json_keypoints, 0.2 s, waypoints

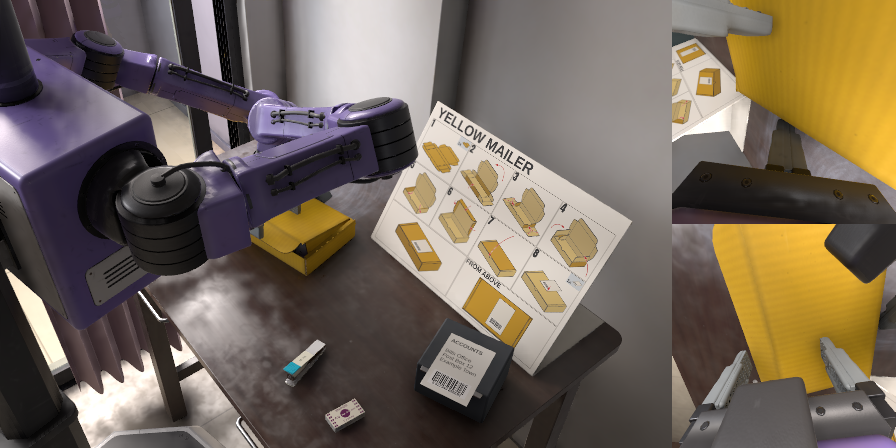R 427 -38 82, -8 0 -100, 100 1 -8, 92. L 576 -26 35, 5 -72 -69, 4 69 -72, 0. Base. Camera -250 -766 957, 56 48 -67, 65 -76 0
{"right": {"points": [436.7, -38.0, 202.1, 371.0, -38.3, 87.1, 482.6, -37.2, 77.8]}, "left": {"points": [570.2, 60.5, 118.1, 576.4, -18.9, 27.8, 575.5, -32.8, 42.1]}, "base": [0.0, 0.0, 0.000]}

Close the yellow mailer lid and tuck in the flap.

{"right": {"points": [405.6, -38.2, 193.1, 362.1, -38.9, 68.1, 473.5, -37.8, 79.5]}, "left": {"points": [562.2, 59.9, 118.5, 568.5, -19.5, 28.2, 567.6, -33.4, 42.6]}}
